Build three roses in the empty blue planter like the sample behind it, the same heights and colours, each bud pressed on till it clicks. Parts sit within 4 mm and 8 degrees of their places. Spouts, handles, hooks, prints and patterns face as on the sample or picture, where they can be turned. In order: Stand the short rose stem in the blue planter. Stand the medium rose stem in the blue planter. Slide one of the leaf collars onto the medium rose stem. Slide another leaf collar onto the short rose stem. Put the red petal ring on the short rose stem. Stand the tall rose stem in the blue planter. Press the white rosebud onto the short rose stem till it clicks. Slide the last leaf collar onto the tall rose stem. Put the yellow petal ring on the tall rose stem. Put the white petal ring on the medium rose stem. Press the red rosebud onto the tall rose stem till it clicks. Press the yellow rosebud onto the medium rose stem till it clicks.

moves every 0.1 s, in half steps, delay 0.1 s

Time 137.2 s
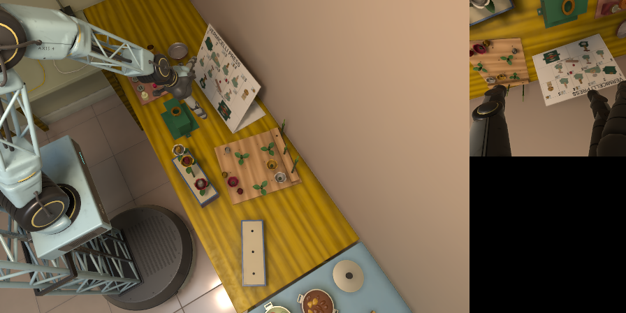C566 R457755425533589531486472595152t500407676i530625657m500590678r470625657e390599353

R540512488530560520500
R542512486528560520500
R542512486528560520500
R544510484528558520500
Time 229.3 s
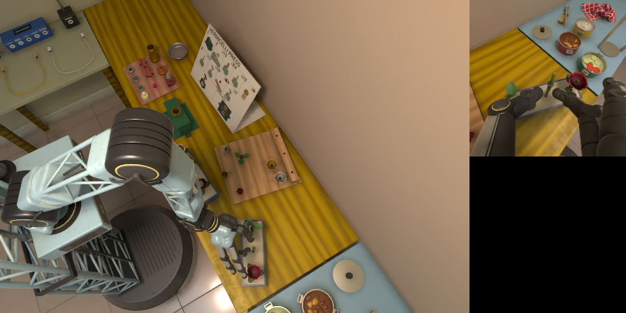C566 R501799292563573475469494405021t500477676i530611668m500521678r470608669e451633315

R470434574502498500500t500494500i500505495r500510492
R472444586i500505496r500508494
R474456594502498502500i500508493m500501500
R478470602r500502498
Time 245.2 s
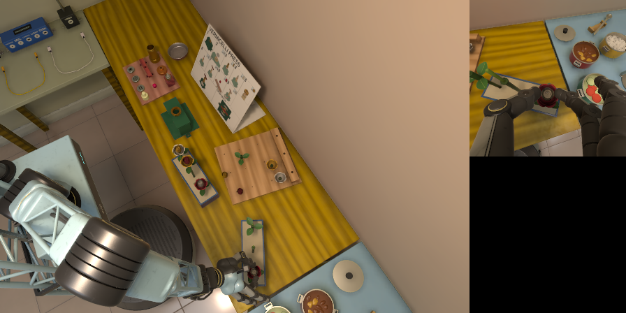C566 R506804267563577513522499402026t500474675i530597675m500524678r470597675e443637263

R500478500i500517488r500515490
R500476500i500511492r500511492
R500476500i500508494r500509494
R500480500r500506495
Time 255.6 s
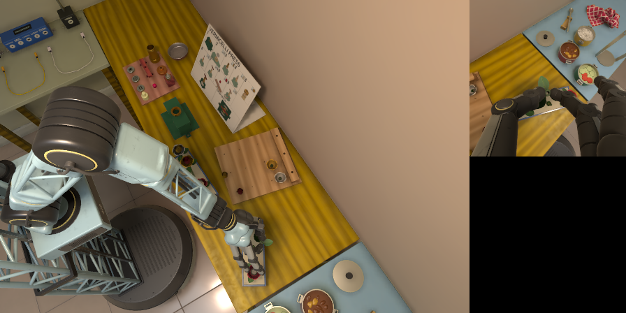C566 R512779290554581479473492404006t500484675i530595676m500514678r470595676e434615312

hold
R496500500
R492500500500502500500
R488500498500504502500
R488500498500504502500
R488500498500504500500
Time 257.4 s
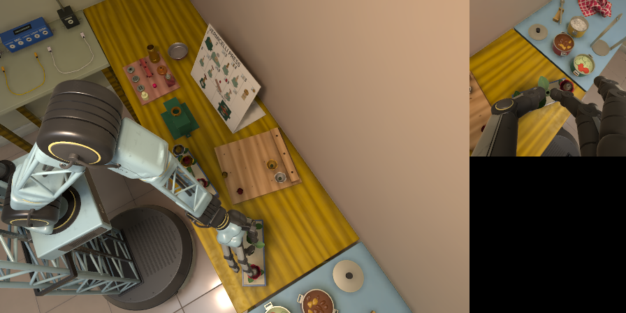C566 R505783289551582474465492407006t500484675i530595676m500514678r470595676e435616315

R500506500502500500500
R500506500
R500510500
R500512500e510510508
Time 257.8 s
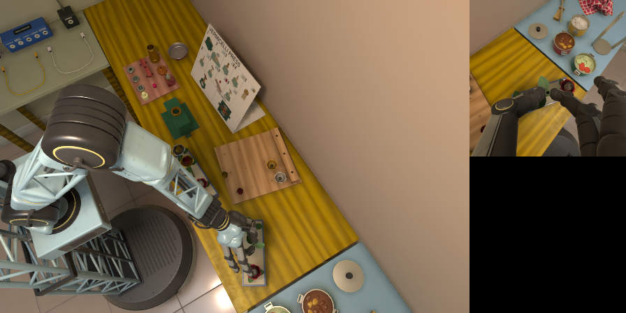C566 R505784289551583475465493407006t500484675i530595676m500514678r470595676e436617314

R500512500e510510508
R500510500e510508502
R500510500e510508498
R500512500e508508498
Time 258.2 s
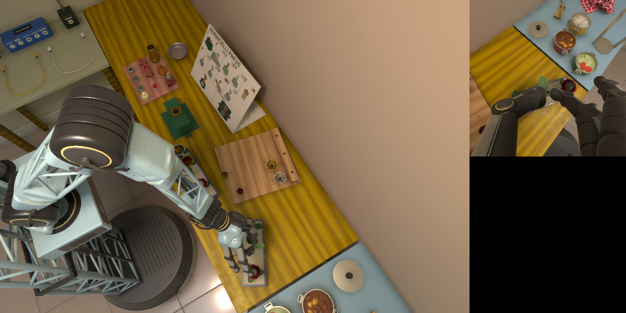C566 R505787289551583475465493407006t500484675i530595676m500514678r470595676e438619315

R500512502e508510498
R500510500e508508498
R500510500e510508496
R498512500e510510496
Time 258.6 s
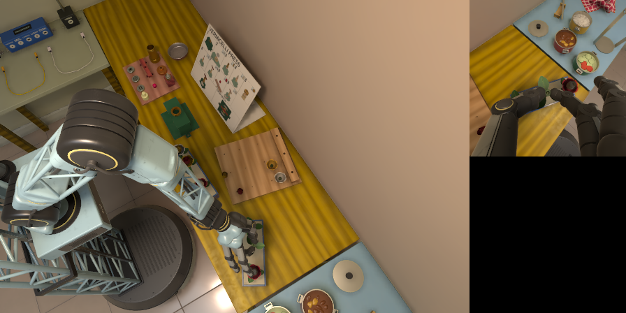C566 R505789289551582475465493407006t500484675i530595676m500514678r470595676e440621314

R500512500e510510496
R500512500e510510496
R500510500e510510498
R500512500e508510498
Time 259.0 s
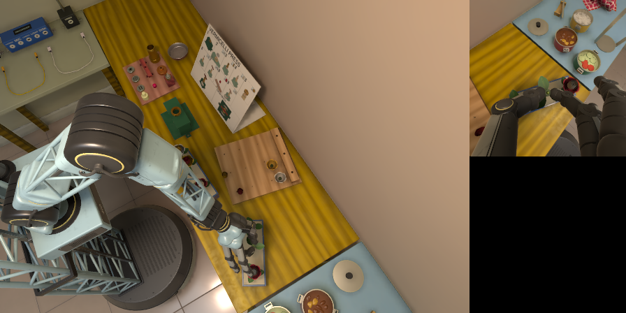C566 R505792289551583475465493407006t500484675i530595676m500514678r470595676e442623314

R500512500e508510496
R500510500e508508498
R500506500e506504498
R500504500e504504498
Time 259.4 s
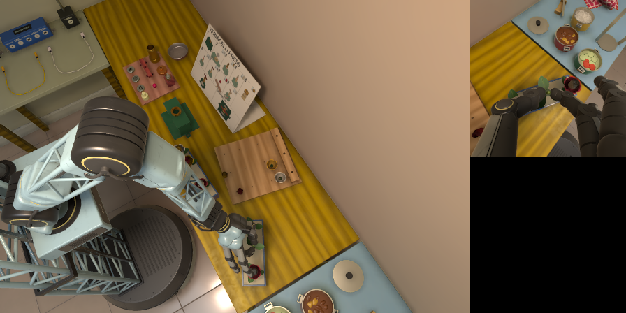C566 R505794289551583475465493407006t500484675i530595676m500514678r470595676e443624313

R498504500e504504498
Re502502500
R500502500
hold
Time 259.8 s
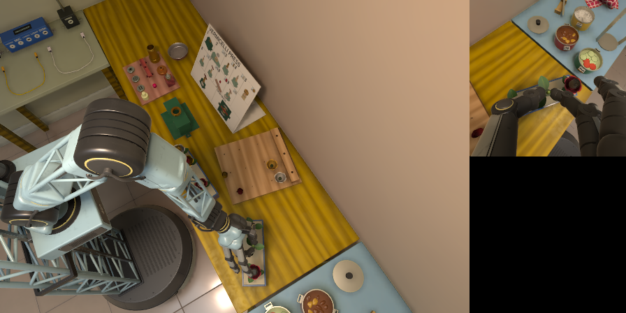C566 R505794289551582475465493407006t500484675i530595676m500514678r470595676e444625313

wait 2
Rt500505498m500491497
R500500500t500501500m500499500
Rt500499500m500501500
R500498500t500500499m500499500
R498492500t500500499m500499500
R496484502t500499500i500502499m500500499r500502499
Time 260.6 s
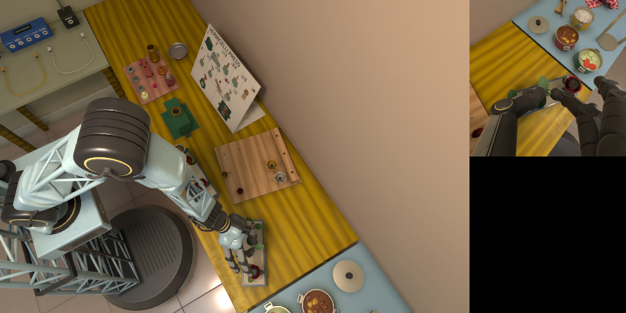C566 R505794289551583475465493407010t500483676i530595676m500516678r470595676e444625313

R494468506t500496500m500504499
R494456514t500491500i500513494m500508499r500513493
R500456540t500488500i500516491m500511500r500517491
R508466570t500488500i500519488m500511500r500516490
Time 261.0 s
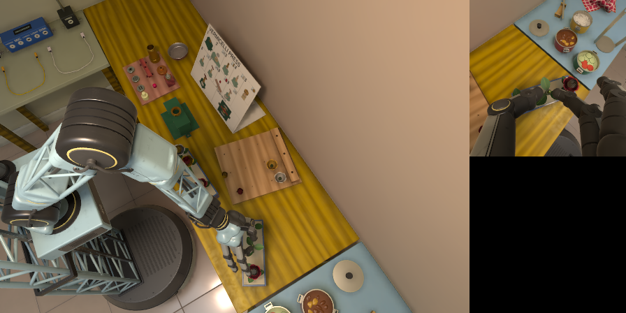C566 R504787292551582475465493407020t500477675i530603672m500521677r470603672e439620315

R518482594t500489500i500516488m500511500r500515490
R524498602498500498500t500489500i500512491m500511500r500512491
R526508604498498496500t500488500m500511500r500509493
R526514604t500488500m500512500
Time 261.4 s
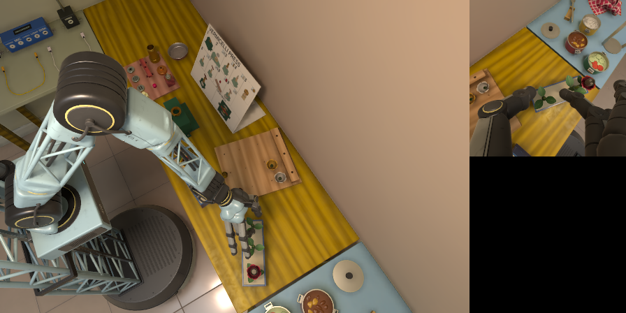C566 R509784314552582475465493406051t500462676i530622659m500536678r470622659e434619337

R528518604500498496500i500502498
R526522604500498496500
R526526602500498496500
R526530600500498496500
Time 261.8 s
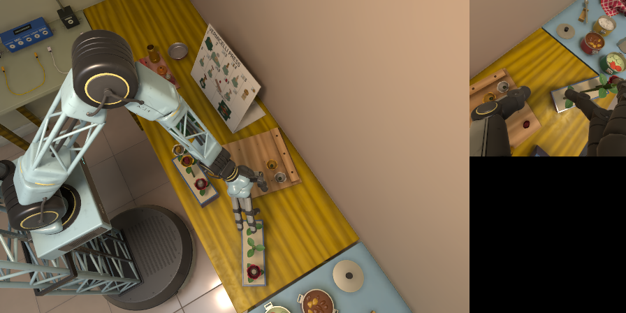C566 R514788333554581475466494406066t500454676i530624657m500544677r470624658e434624351

R526534598500496496500i500501500
R528538598500496496500
R526542596500498496500
R526546594500498496500
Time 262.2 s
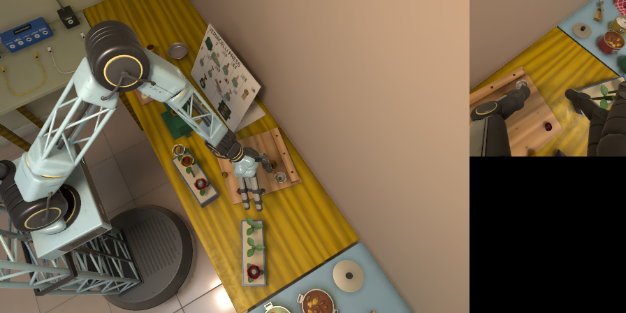C566 R520796354556579476468495405067t500454676i530626656m500545677r470624657e434634367

R524552590500498496500
R524558586500498496500
R522566582500496496500
R520572574
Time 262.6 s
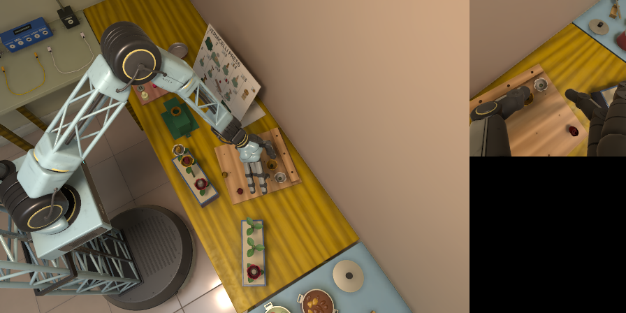C566 R525807373558578477469495405067t500454676i530625657m500545677r470624657e434648381

R516574560500498496500
R514574546
R508568530502498498500
R506556514
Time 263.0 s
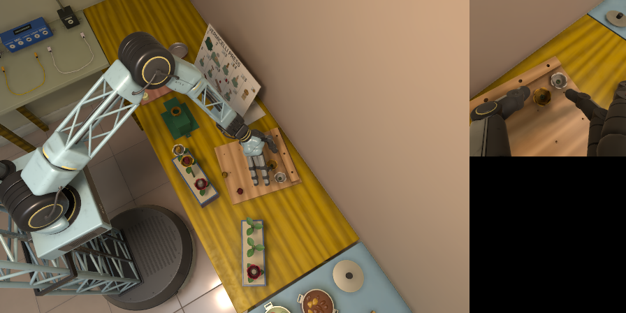C566 R528823385560577477469495405067t500454676i530625657m500545677r470624657e438664389

R502540506
R500526502
hold
R500502500
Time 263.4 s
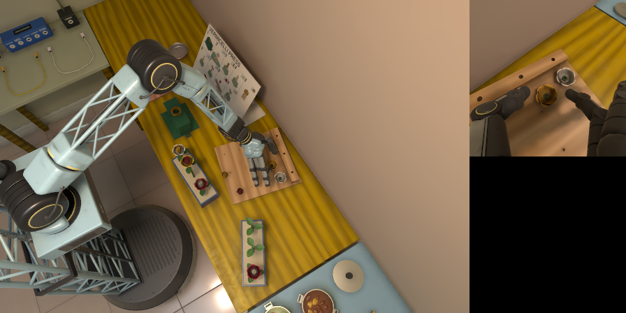C566 R529831386560577478470496405067t500454676i530625657m500545677r470624657e440673391

R500500500
hold
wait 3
R500510498t500503500m500497500
R500522498t500505500m500495500
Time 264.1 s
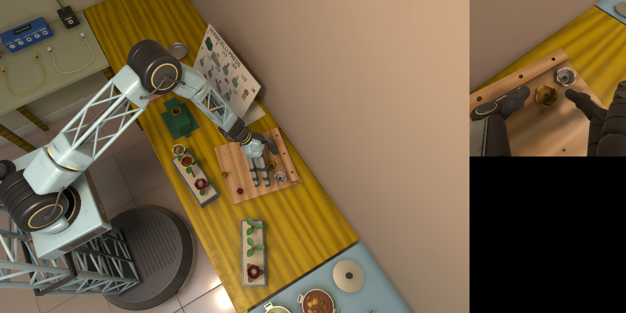C566 R529832386560577478470496405067t500454676i530625657m500544677r470624657e441674391

R500534498t500500501m500500501
R500536500t500503500i500499501m500495500r500499500e504534510
R500532498t500501500i500499500m500499500r500500499
R500520500500498498500t500502500m500497500r500501499
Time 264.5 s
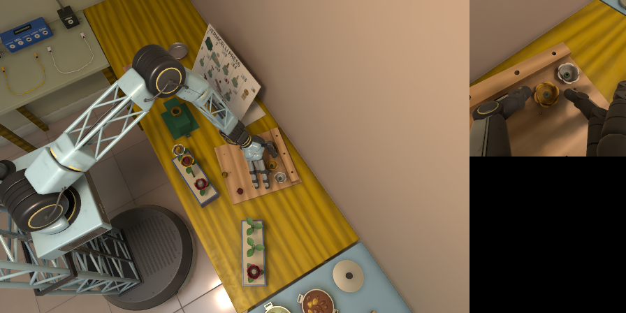C566 R529838386560577478470496405061t500456676i530625657m500541678r470623658e442679392

R500510498t500506499i500499501m500493499r500498502
R498506500500500500500t500503500i500504497m500497500r500501500
Rt500505500m500496500
R500500500t500504500m500496500
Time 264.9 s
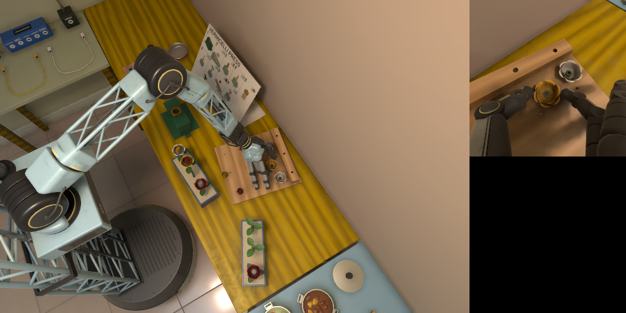C566 R529841386561576478471496405052t500461676i530622659m500536678r470624657e442682393

Rt500505500m500496500
Rt500505500m500496500
Rt500501500m500498500
R500498500t500503499i500500499m500493498r500498502
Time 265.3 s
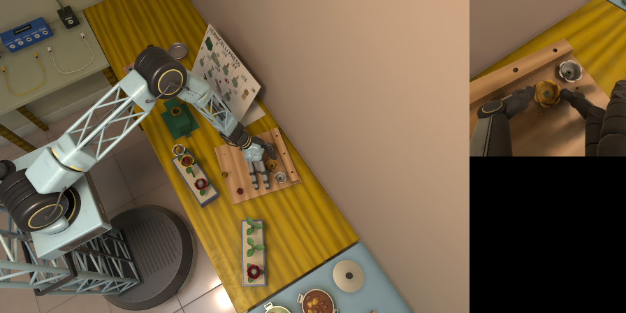C566 R529841386561576478471496405046t500464676i530622659m500534678r470625657e442682393

R500492500t500506498i500496503m500487497r500493506
R500482500t500508498i500493506m500487497r500492507
R500468498t500509498i500493505m500487497r500492506
R500456494i500495504r500492506
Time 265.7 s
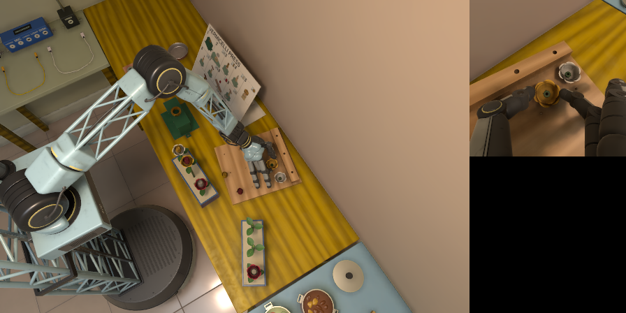C566 R529837386561576478471496404044t500464675i530613666m500532677r470617664e442678392

R498452486i500496503r500492506
R496458478i500494504r500492505
R498470480i500497502r500493504
R498482484
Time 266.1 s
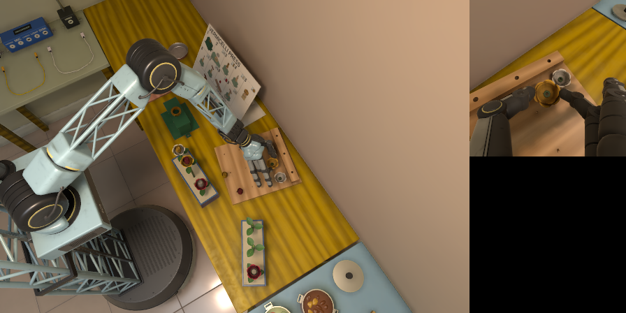C566 R528828383561576478471496404044t500465675i530607671m500532677r470606671e440670390

R498490492i500499501r500494503
Rr500493504
Ri500499500r500493504
hold
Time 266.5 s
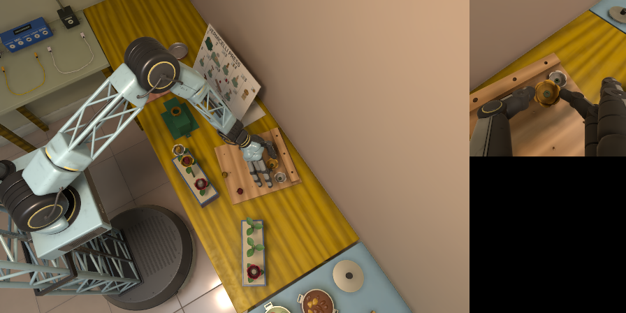C566 R528827382561576478471496405044t500465675i530606671m500532677r470600674e440668389

R500498498
R500492492
R500482482
R496466468
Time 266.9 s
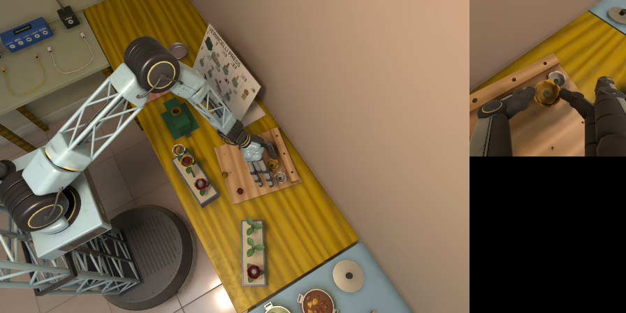C566 R528826380561576478471496405044t500465675i530601675m500532677r470597676e440668389

R494452454
R490440436
R488430424
R488426416
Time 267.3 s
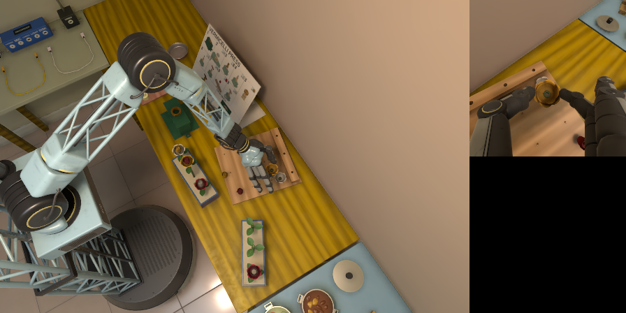C566 R526813367561576478471496404044t500465675i530601675m500532677r470597676e440653379

R486428414
R486432414
R486432414
R486432410
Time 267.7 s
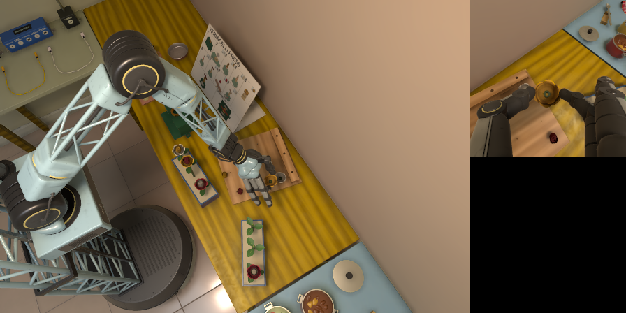C566 R523800352561576478471496404044t500465675i530601675m500532677r470597676e440641367

R486434408
R486438406500502500500
R486440406
R486442406e474448432
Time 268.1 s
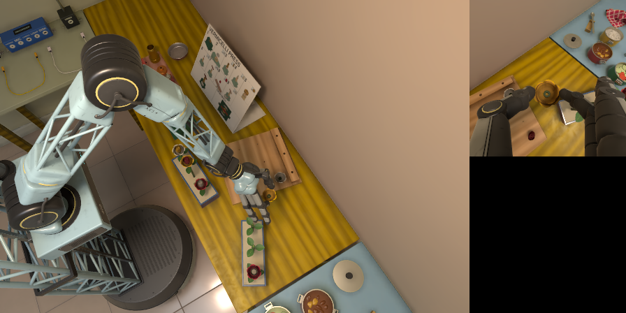C566 R520785330561576478470496405044t500465675i530601675m500532677r470597676e436624347

R486444404
R484448402
R484454398
R484462396
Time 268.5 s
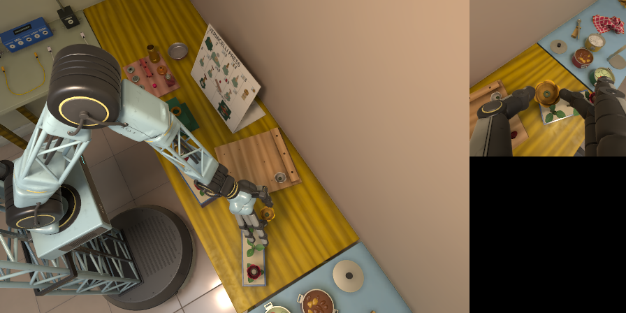C566 R516774309561576478470496405044t500465675i530601675m500532677r470597676e430614330

R484472396
R484492402
R486514410
R492536438
